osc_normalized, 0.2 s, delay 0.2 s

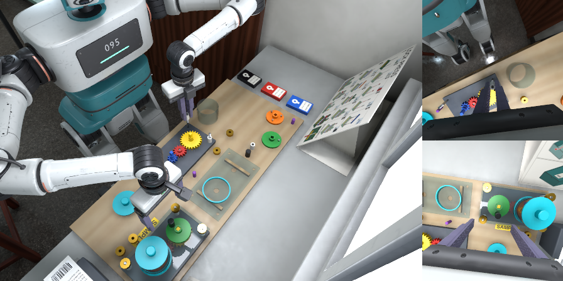R 511 -176 105, 1 0 -100, 8 -100 0, 106. L 307 110 97, 0 0 -100, 22 98 0, 14. Base. Camera 820 -324 909, -38 42 -82, 73 68 0

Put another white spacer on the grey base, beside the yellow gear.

[0.000, 0.000, 0.000, 0.000, 0.000, 0.000, -0.66, -0.005, -0.001, -0.020, 0.000, 0.000, 0.000, 1.00, 0.000, 0.000, 0.000]
